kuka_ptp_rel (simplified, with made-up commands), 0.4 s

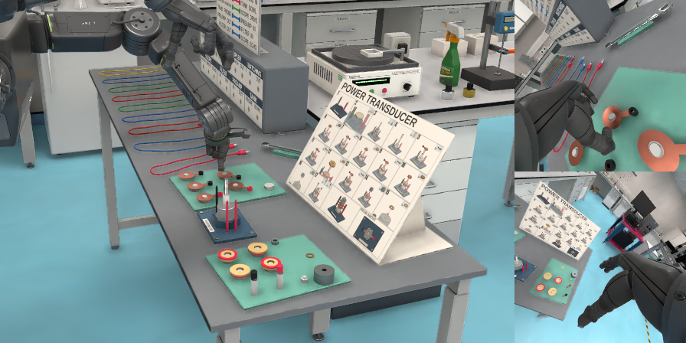R joints -2 123 27 107 111 -67 31, 463 -331 460, 0 0 -100, 100 0 0, 81, tips 13 -11 103, 20 89 104, 5 90 105, -8 34 56, -18 32 50. L joints 93 12 -132 72 81 -80 143, 575 174 41, 0 0 -100, -19 -98 0, 31, tips 13 -9 91, 13 -69 92, 6 -37 62, -8 -34 55, -18 -33 50. Torso joints 784. Base. Camera 359 -1416 753, 17 89 -41, 98 -18 2

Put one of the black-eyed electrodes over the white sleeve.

L: PTP_REL {A1 -1.39, A2 -0.48, A3 -0.15, A4 -1.42, A5 -0.50, A6 0.65, A7 -0.05}
L: GRIP(31.9)
